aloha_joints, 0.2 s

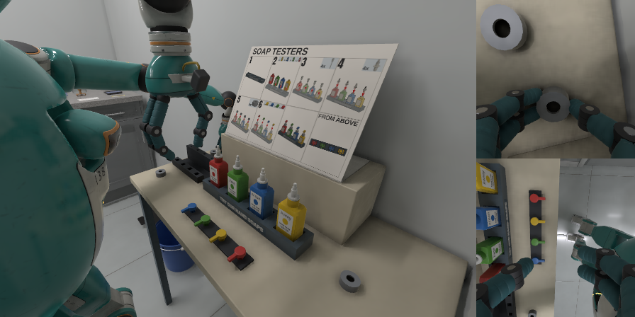R joints 122 67 -86 132 -63 79 70, 295 -121 275, -1 0 -100, -96 -29 1, 49, tips 0 -33 145, 12 32 147, -12 32 146. L joints 81 46 -82 56 -87 72 18, 588 275 19, 1 -1 -100, 99 -14 1, 28, tips 0 22 145, 12 -22 146, -12 -23 146. Torso joints 480. Base. Camera 205 -490 427, 43 78 -44, 87 -48 0
[1.408, 0.808, -1.435, 0.985, -1.514, 1.260, 0.320, 0.22, 0.000, 0.022, 0.145, 0.012, -0.022, 0.146, -0.012, -0.023, 0.146, 2.122, 1.167, -1.505, 2.300, -1.100, 1.373, 1.214, 0.39, 0.000, -0.033, 0.145, 0.012, 0.032, 0.147, -0.012, 0.032, 0.146, 0.480, 0.000, 0.000, 0.000]

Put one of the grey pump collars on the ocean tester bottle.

[1.425, 0.826, -1.431, 1.010, -1.510, 1.279, 0.348, 0.09, 0.000, 0.004, 0.138, 0.012, -0.008, 0.141, -0.012, -0.008, 0.142, 2.122, 1.167, -1.505, 2.301, -1.100, 1.372, 1.214, 0.39, 0.000, -0.033, 0.146, 0.012, 0.032, 0.147, -0.012, 0.032, 0.146, 0.480, 0.000, 0.000, 0.000]
